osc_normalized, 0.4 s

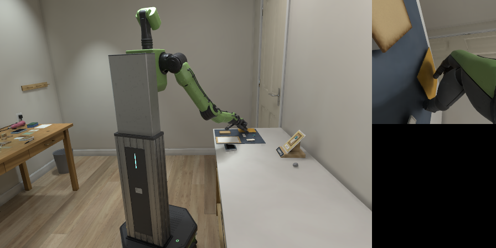R 571 -487 18, 33 -65 -68, 93 33 14, 36, tips 15 12 124, 15 81 126, 6 44 74, -10 40 66. Base. Camera -1149 -761 561, 88 40 -27, 40 -92 -4

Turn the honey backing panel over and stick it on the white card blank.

[0.019, 0.008, -0.004, -0.047, 0.096, 0.002, 0.65, 0.000, 0.030, 0.000, 0.002, -0.026, -0.006, 0.000, 0.004, -0.015, 0.000, 0.000, -0.019, 0.000, 0.000, 0.000]
